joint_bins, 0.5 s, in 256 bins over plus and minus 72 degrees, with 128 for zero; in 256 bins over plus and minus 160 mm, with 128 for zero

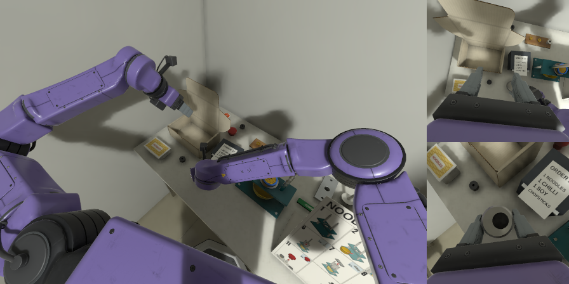R joints 104 -10 59 99 44 57 75, 407 176 93, 43 33 -84, 61 -80 1, 62. L joints 112 79 85 122 66 88 -4, 500 276 324, 46 -20 -87, -39 -92 0, 64. Torso joints 744. Base. Camera 121 25 693, 58 20 -79, 33 -94 0

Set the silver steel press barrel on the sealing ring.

131 130 131 131 131 129 126 128 128 128 128 128 128 128 128 173 128 128 128 128
